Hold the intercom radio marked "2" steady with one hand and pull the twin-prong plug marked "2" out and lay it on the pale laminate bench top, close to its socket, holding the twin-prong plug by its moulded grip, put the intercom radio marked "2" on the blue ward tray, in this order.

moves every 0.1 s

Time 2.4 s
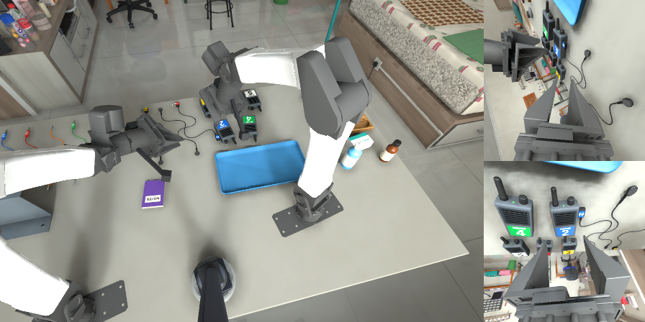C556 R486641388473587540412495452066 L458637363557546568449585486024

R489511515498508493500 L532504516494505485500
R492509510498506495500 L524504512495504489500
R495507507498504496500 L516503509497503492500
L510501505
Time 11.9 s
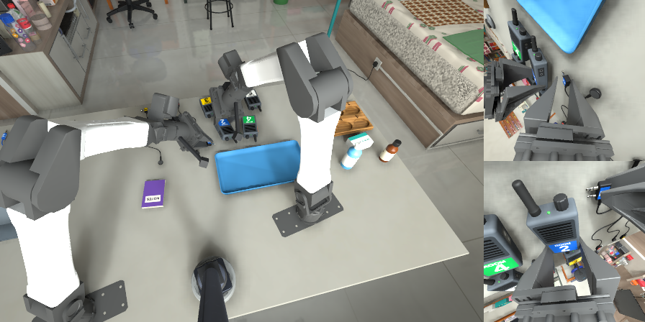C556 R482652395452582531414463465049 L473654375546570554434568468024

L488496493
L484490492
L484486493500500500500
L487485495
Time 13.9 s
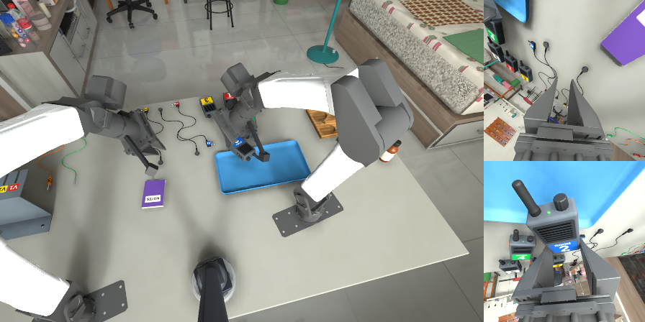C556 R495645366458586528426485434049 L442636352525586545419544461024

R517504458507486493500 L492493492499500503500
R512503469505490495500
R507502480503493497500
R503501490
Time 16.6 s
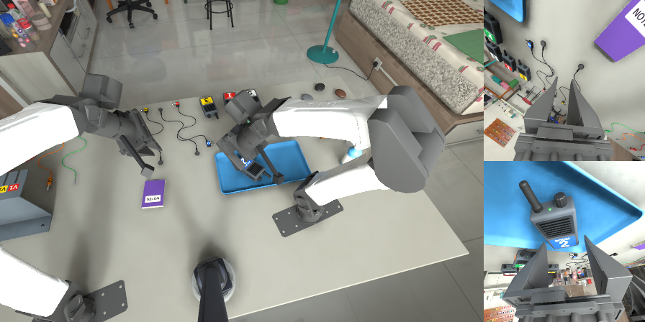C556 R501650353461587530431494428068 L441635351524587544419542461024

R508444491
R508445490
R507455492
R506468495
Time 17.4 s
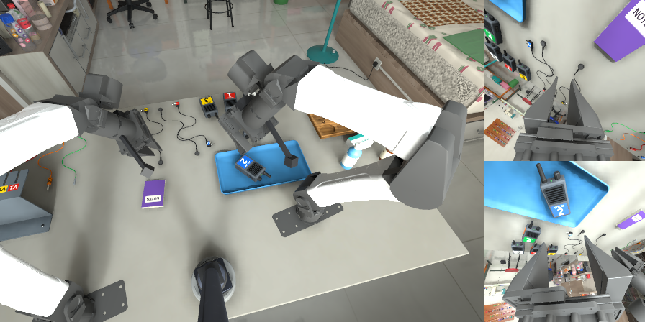C556 R505624349461587530431494428068 L441635351524587544419542461024

hold
hold
hold
hold
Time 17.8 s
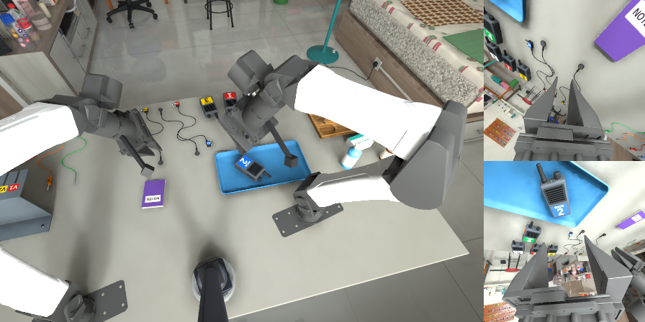C556 R505624349461587530431494428068 L441635351524587544419542461024

hold
hold
hold
hold
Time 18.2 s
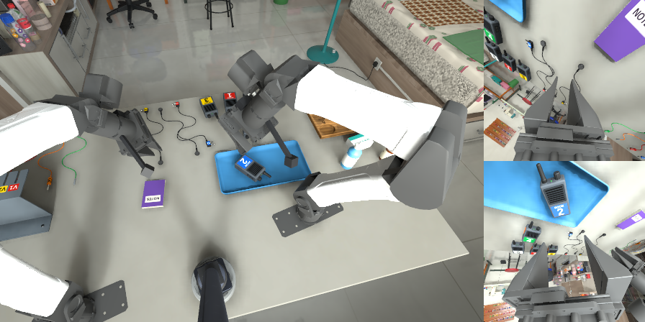C556 R505624349461587530431494428068 L441635351524587544419542461024

done
